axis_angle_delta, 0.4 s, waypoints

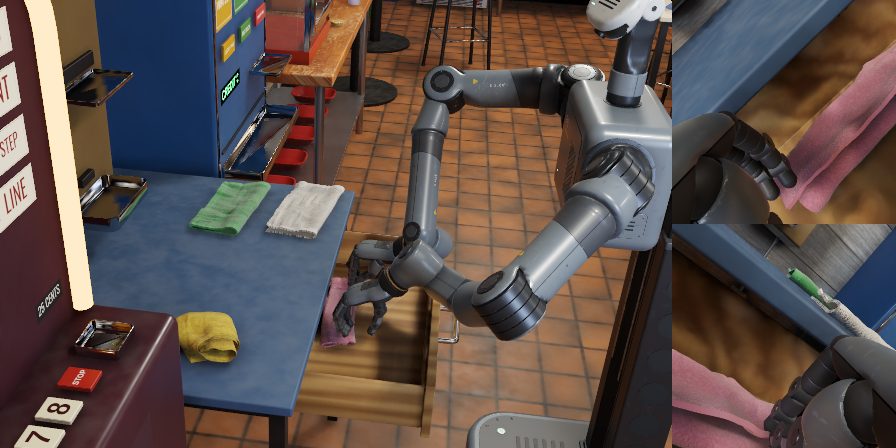R 542 -105 672, 38 -10 -92, 89 -23 40, 0, tips 15 43 123, 24 51 125, 6 46 124, -13 47 121. L 508 100 690, 4 2 -100, -99 13 -4, 32, tips 17 -23 124, 26 -71 124, 6 -71 124, -15 -71 121. Base. Camera 403 1498 1705, 10 -87 -48, -99 -14 3

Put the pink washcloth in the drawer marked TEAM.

right position: -0.8 0.0 1.3; thumb: 0.6 3.1 -1.7; index: -0.2 -2.2 -1.1; middle: 0.0 -0.9 -0.6; ring: 0.0 0.0 0.0
left position: 0.0 0.0 0.0; gripper: 3.2; thumb: 0.0 0.0 0.0; index: 0.0 0.0 0.0; middle: 0.0 0.0 0.0; ring: 0.0 -0.1 0.0
base: 0.0 0.0 0.0
